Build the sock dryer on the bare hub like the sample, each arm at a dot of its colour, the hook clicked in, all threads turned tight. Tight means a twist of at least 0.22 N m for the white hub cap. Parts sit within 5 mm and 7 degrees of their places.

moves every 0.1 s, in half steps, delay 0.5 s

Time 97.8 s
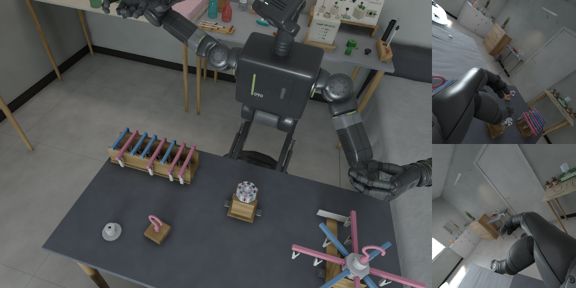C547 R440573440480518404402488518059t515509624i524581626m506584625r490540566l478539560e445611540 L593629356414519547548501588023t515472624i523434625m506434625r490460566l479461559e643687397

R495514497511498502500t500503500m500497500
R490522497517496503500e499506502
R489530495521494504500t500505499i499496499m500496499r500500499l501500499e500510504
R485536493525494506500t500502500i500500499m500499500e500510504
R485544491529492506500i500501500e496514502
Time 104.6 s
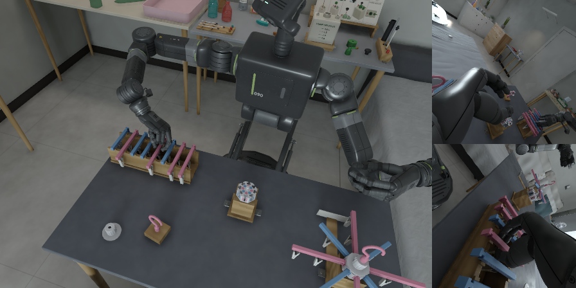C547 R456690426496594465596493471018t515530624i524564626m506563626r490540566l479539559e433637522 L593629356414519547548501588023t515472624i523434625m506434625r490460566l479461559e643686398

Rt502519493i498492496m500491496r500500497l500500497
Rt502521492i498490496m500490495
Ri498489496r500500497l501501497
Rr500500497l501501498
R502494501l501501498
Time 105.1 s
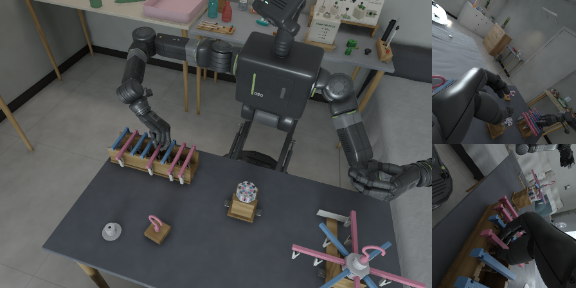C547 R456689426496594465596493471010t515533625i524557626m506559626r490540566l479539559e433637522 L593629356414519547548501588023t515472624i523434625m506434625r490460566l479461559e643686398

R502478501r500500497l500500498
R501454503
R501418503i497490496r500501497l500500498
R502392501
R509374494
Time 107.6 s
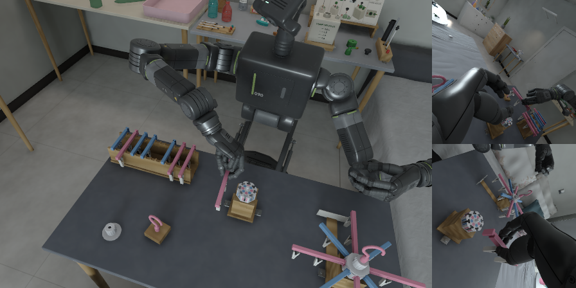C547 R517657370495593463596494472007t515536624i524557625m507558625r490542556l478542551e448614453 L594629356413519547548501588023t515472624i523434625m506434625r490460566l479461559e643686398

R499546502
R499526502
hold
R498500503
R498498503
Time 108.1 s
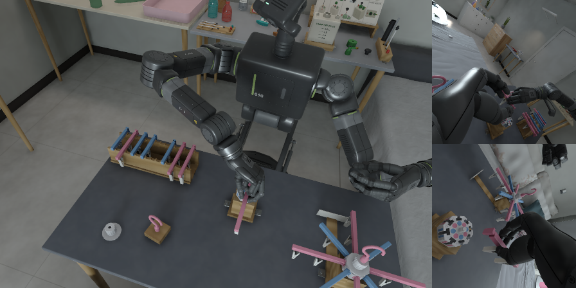C547 R529668359495592462596494472007t516536624i524557626m506558625r490543556l478542551e458618441 L594629355414519547548501588023t515472624i523434625m506434625r490460566l479461559e643686397

hold
hold
hold
R498496503
hold
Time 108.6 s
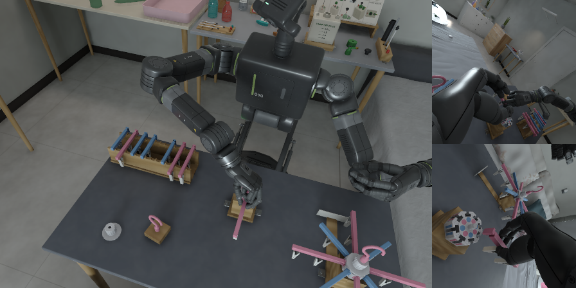C547 R529674359495592462596494472007t516536624i524557626m506558625r490543556l478542551e457621440 L594629355414519547548501588023t515472624i523434625m506434625r490460566l479461559e643686397

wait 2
R498500503495500501500
R500500504491498504500
R499502506487496506500e496488507
R500502507484494507500i498489496m500491497
R499504506484496507500
R499502506488496504500
Rm499490495
hold
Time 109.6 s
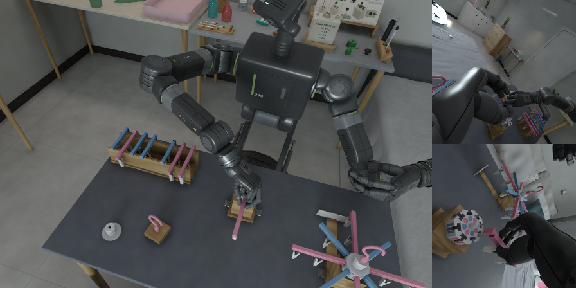C547 R529674359494591458596494473007t516536624i524557626m506558625r490543556l478542551e457621441 L594629355414519547548501588023t515472624i523434625m506434625r490460566l479461559e643686397

hold
R501498503496500500500
R501500503491500499500
R500504504
R498506503
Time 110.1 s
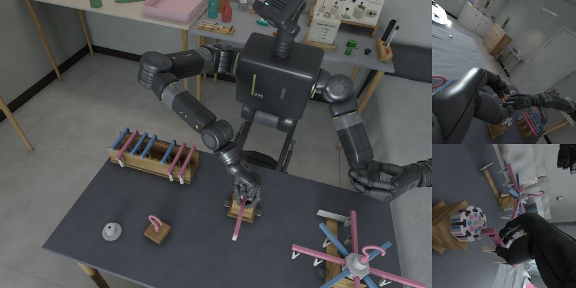C547 R529675359492586450597496476007t516536624i524557626m507557626r490543556l478542551e456619442 L594629355414519547548501588023t515472624i523434625m506434625r490460566l479461559e643687397

R498508503498500499500
R499508502
hold
R501500503
hold
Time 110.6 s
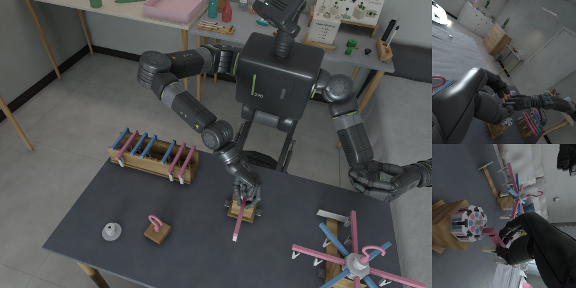C547 R529676359492584447597494477007t516536624i524557626m507557626r490543556l478542551e455619443 L594629355414519547548501588023t515472624i523434625m506434625r490460566l479461559e643687397

hold
hold
R498500503
R498504503
R498508503497500501500
R501510503e504496498
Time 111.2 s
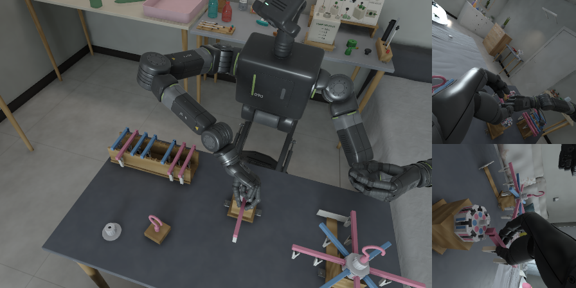C547 R529678359492584446597494477007t516536624i524557626m507557626r490543556l478542551e455620442 L594629355414519547548501588023t515472624i523434625m506434625r490460566l479461559e643687397

R501512503
R501510503497500501500
R498512503
R498510503
hold
R501502503
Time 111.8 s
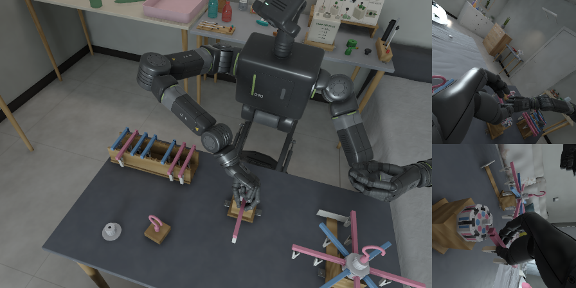C547 R529679359492583445597494477007t516536624i524557626m507557626r490543556l478542551e455620442 L594629355414519547548501588023t515472624i523434625m506434625r490460566l479461559e643687397

R501498503
hold
hold
Rt501511497i499494498m499495498
Rt500501500i500499500m500499500
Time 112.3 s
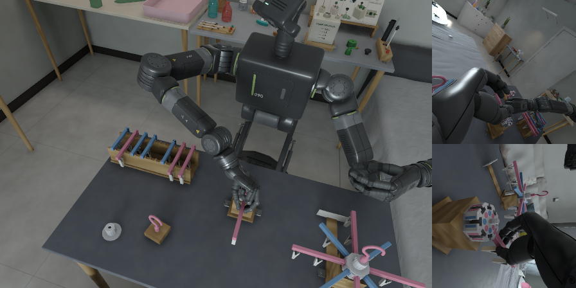C547 R529682359492583445597494477007t516536624i524557626m507557626r490543556l478542551e455620442 L594629355414519547548501588023t515472624i523434625m506434625r490460566l479461559e643687397

Rt500499500i500501500m500501500
Rt500499500i500502500m500502500
Rt500499499i500502499m500502499
Rt500498500i500503500m500503500
Rt500494500i500507500m500507500r500498502l500499501
R499494502t500495500m500506500r500499504l501498505
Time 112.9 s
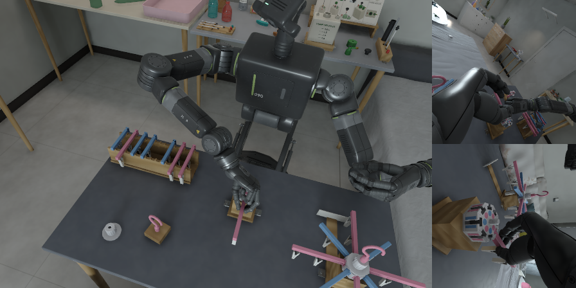C547 R529682359492583445597494477008t516535625i524558626m507558626r490543556l478542551e455620442 L594629355414519547548501588023t515472624i523434625m506434625r490460566l479461559e643687397

R499478502r500497505l500499504
R495456504r500499506l501498504
R479434520502500501500l501498503
R458424538505502499500r500501503l501499503
R429444560510502499500i499499500r500500502e446484570
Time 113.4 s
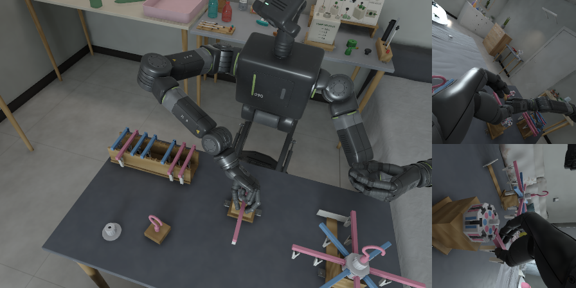C547 R529682359492583444597494477016t516531624i524562626m507562626r490542557l478542551e455620442 L594629355414519547548501588023t515472624i523434625m506434625r490460566l479461559e643686397

R410474576513502498500r500500502l500500502e439500582
R397494585515502498500e433516595
R397498585515500498500l500500501e440528595
R397498585515500498500e447530599
R396500587517502499500e454528603
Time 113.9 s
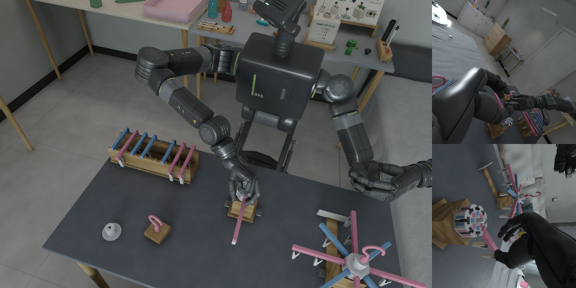C547 R525671362491583446597495476024t515528624i524566626m507566626r490540564l479539557e452616447 L594629355414518547548501588023t515472624i523434625m506434625r490460566l479461559e643686397

R396500587517502499500e463524604
R397500585517502499500e472522600
R394500586517502499500e479522600
R395500584517502499500
R395498584515502498500
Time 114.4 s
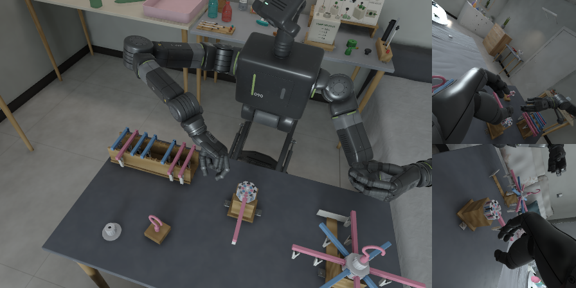C547 R502668382492589455597496475023t515528624i523565626m507566626r490540566l478539559e437620470 L593629355414519547548501588023t515472624i523434625m506434625r490460566l479461559e643686397

R397500585517502499500
R395500584517502499500
R399502582516502500500
R409516573514502499500
R426530560512502500500
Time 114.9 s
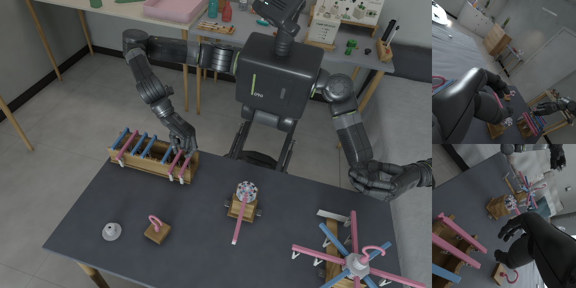C547 R477668403493594467596497473023t515528624i523565626m507566626r490540566l478539559e430626495 L593629356414519547548501588023t515472624i523434625m506434625r490460566l479461559e643686397

R451550538509500501500
R477558519
R494556506
R501544503
R501526503
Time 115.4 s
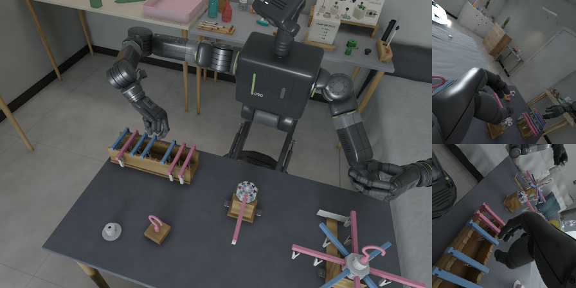C547 R453669423495598479596499471023t515528624i523565626m507566626r490540566l478539559e431631513 L593629356414519547548501588023t515472624i523434625m506434625r490460566l479461559e643686397

hold
hold
hold
hold
hold
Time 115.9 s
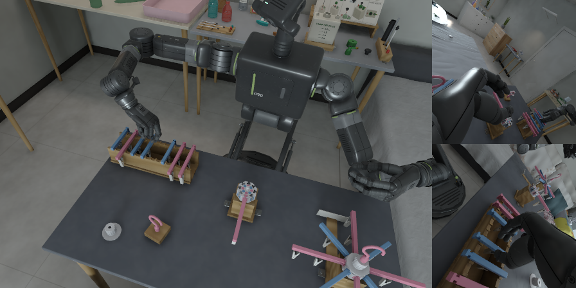C547 R446682429495598483596500471023t515528624i523565626m507566626r490540566l478539559e431634516 L593629355414519547548501588023t515472624i523434625m506434625r490460566l479461559e643686397

R504498500
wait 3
R502510501
R502522501501500498500
R502530501
R502528501
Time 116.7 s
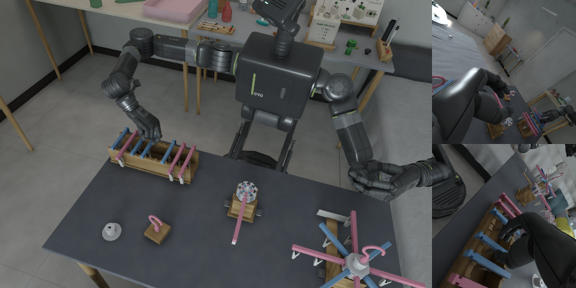C547 R446683429494598483596500471023t515528624i523565626m507566626r490540566l478539559e431635517 L593629356414519547548501588023t515472624i523434625m506434625r490460566l479461559e643686397

R502516501
hold
R502498501
hold
hold
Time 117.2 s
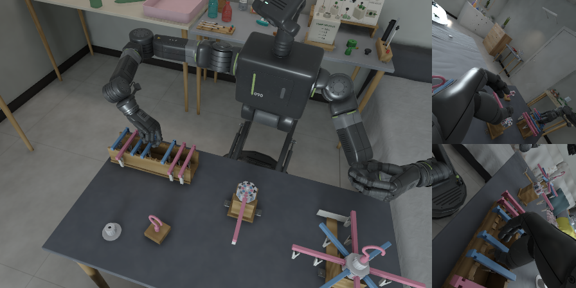C547 R447688428495598483596500471023t515528624i523565626m507566626r490540566l478539559e431635516 L593629355414519547548501588023t515472624i523434625m506434625r490460566l479461559e643686397

Rt500505500i500495500m500494500
hold
Ri500494500m500494500
Rt499504500i500494500m500494500
Rt499504500i500494500m500494500
Rt500502500i500494499m500494499
Rt501504499i500497499m499498499
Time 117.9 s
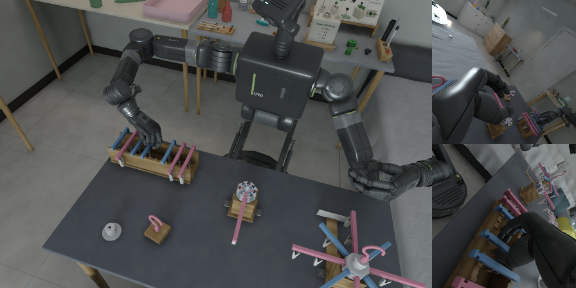C547 R447690428495598483596500471018t516530624i523563626m507563626r490540566l478539559e431636516 L593629356414519547548501588023t515472624i523434625m506434625r490460566l479461559e643686397

Rt501513496i499495498m499495497r500500498l501501498
Rt502520492i498492496m499492495r500500497
Rt502521492i498491496l501501497
Ri498489496m499490495r500500497
R502494501r500500497l500500498
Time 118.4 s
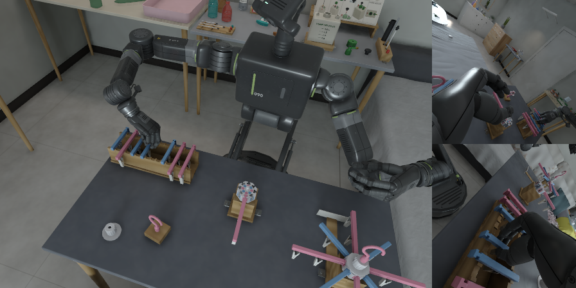C547 R447690428495598483596500471009t515532625i524556626m507556626r490540566l478539559e431636516 L593629356414519547548501588023t515472624i523434625m506434625r490460566l479461559e643686397

R502474501l500500498
R502448501r500500497l500500498
R502412501e500482500
R504386500r500501497l500501498e499476495
R515370490499502502500e497472482
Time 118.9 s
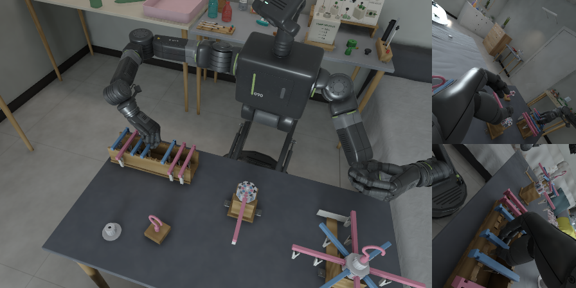C547 R447690428495598483596500471007t515535624i524556626m506557625r490540562l479540556e431636516 L593629356414519547548501588023t515472624i523434625m506434625r490460566l479461559e643686397

R531378476500508500500e497470470 Le502502497
R561416450500518500500r500501498l500501498e496470456
R588454427500528500500e496470444
R608486414499532502500e499466432
R612494411497534501500r500502499e502462427
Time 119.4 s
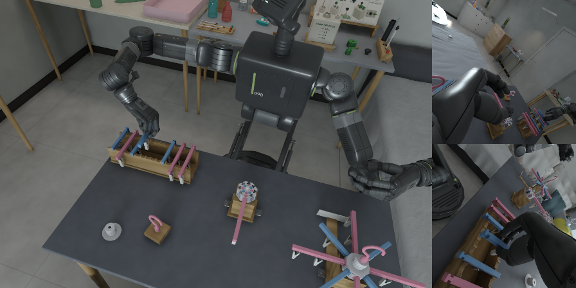C547 R447672428495598483596500471007t515535624i524556626m506556625r490541558l478541553e431633516 L593629356414519547548501588023t515472624i523434625m506434625r490460566l479461559e643686398

R613498410496534500500e510454415
R613500410496534500500e516454404
R610500410497534501500e527448393
R611498408497534501500e538446387
R611498408496534502500e553442382
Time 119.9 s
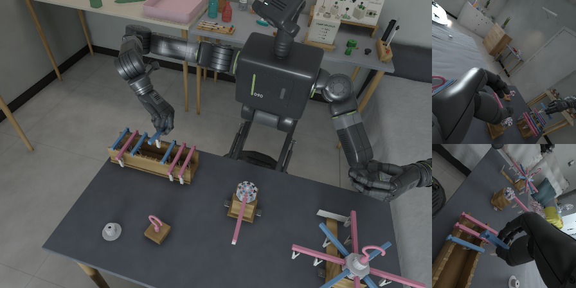C547 R465657413491598484589501453007t515535624i524556626m506556625r490542556l478542551e431625504 L593629355414519547548501588023t515472624i523434625m506434625r490460566l479461559e643686397

R611498408495534501500e567442382
R610500410497534501500e583442382
R606506414497532501500e592454387
R589522426497528501500e583472405
R566542444497520501500e566494425
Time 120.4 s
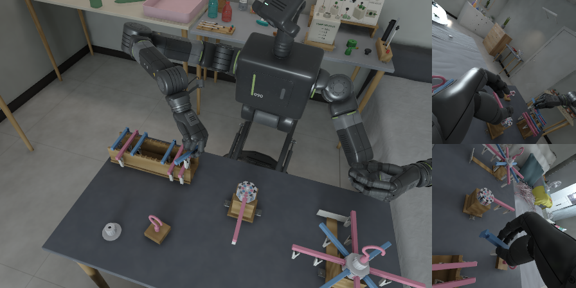C547 R491657390486598487572501430007t515535624i524556626m506556625r490543556l478542551e436613480 L593629355414519547548501588023t515472624i523434625m506434625r490460566l479461559e643687397

R538560469497512501500
R514566488
R501562498
R499550502
R501530503
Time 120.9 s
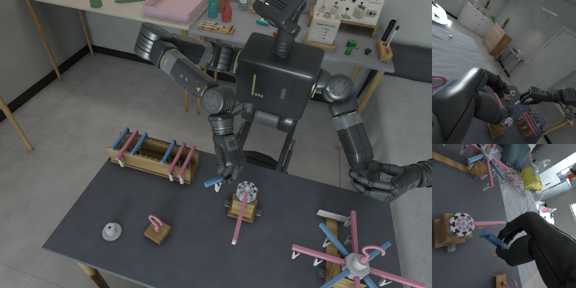C547 R516660370482598490551500414007t515535624i524556626m506556625r490543556l478542551e455601453 L594629355413519547548501588023t515472624i523434625m506434625r490460566l479461559e643686397

hold
hold
hold
Ri497488495m500491496
hold
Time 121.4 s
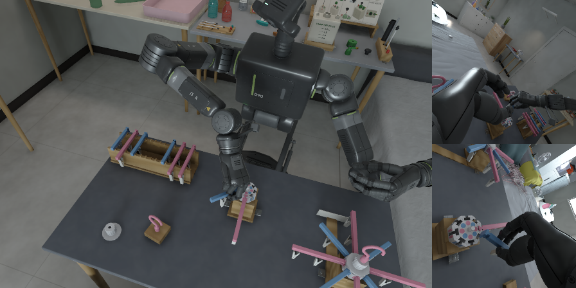C547 R519674367481598489548500412007t515535624i524556626m506556625r490543556l478542551e460605444 L593629355414519547548501588023t515472624i523434625m506434625r490460566l479461559e643687397

R496498502
R495498504
R495498504
hold
hold
hold
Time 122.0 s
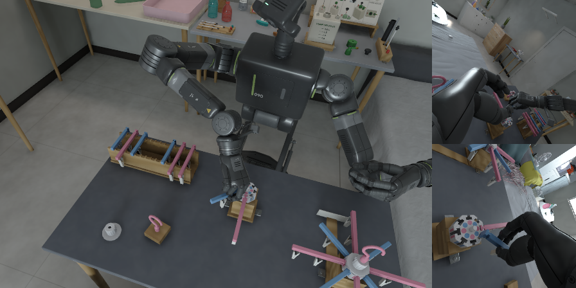C547 R519675367481598489548500412007t515535624i523556626m506556625r490543556l478542551e459606444 L594629355414519547548501588023t515472624i523434625m506434625r490460566l479461559e643687397

R498502499499500497500
R498508496500498496500
R498508496
R498504499502498497500
R499502502
R498506503
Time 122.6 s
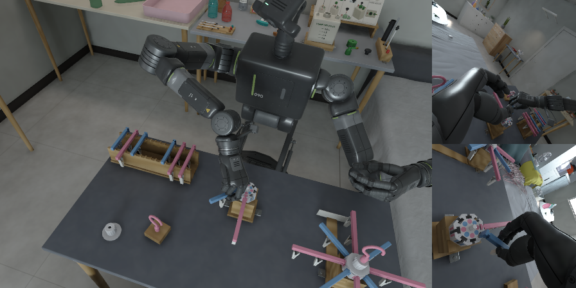C547 R519675367481598489548500412007t515535624i523556626m507556625r490543556l478542551e459606444 L594629355414519547548501588023t515472624i523434625m506434625r490460566l479461559e643687397

R500508504e505500496
R501508503
R501504503
hold
hold
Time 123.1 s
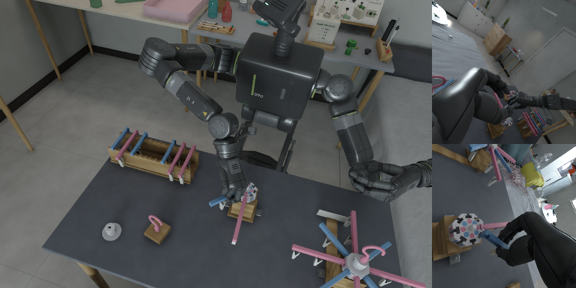C547 R519677366484598490549499413007t515535624i523556626m507556625r490543556l478542551e458608444 L594629355414519547548501588023t515472624i523434625m506434625r490460566l479461559e643687397

hold
R499498502
R499502502499500502500
R499506502
R501510503499500502500
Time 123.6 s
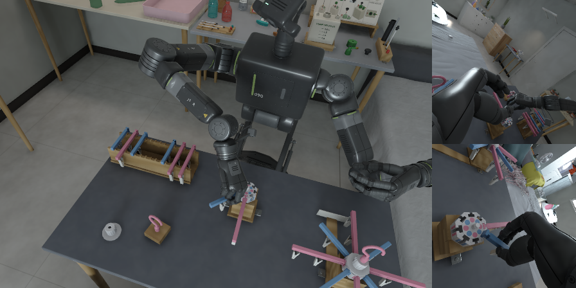C547 R519679366484598490549499413007t515535624i523556625m507556625r490543556l478542551e459609444 L594629355414519547548501588023t515472624i523434625m506434625r490460566l479461559e643686397

R501510503
R500510504499500502500
R498512503499500502500
R499512502
R501508503497500501500
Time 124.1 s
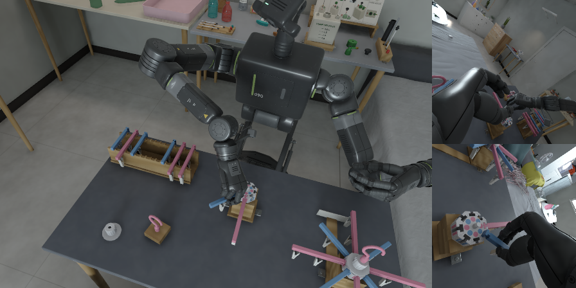C547 R519679366483598490549499413007t515535624i523556625m507556625r490543556l478542551e459609443 L594629355414519547548501588023t515472624i523434625m506434625r490460566l479461559e643686397

R501502503
hold
hold
Rt501511497i499494498m500495498
Rt500501500i500499500m500499500
